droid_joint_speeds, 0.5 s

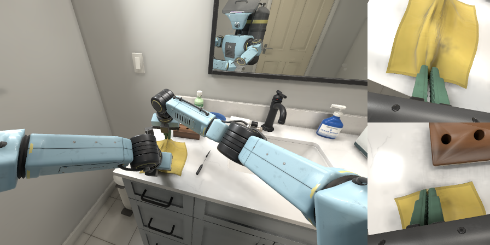R joints 65 20 -50 57 41 -91 58, 635 -253 38, 23 -13 -97, -56 -83 -2, 2. L joints 96 -6 -115 82 -116 50 -109, 487 -152 39, 47 -29 -83, -55 -83 -2, 6. Torso joints 287. Camera 99 -43 471, 74 -41 -53, -48 -88 0

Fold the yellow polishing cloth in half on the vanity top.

[0.26, -0.24, 0.02, -0.30, 0.08, 0.09, 0.01, 0.98, 0.24, 0.21, 0.03, 0.12, 0.18, 0.11, -0.26, 0.97, -0.001]
